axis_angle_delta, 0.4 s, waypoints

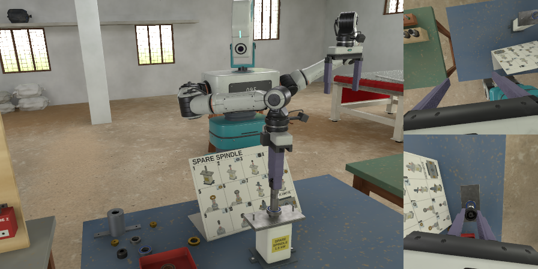R 587 -151 266, 0 0 -100, 97 -22 0, 33. L 342 300 477, 0 0 -100, 0 -100 0, 128. Base. Camera 1348 -641 689, -91 31 -29, 33 94 -4

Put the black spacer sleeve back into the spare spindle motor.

right position: 0.0 0.0 -5.0; rotation: -0.35 -0.94 0.00 0.2; gripper: 2.3
left position: 0.0 0.0 0.0
base: 0.0 0.0 0.0
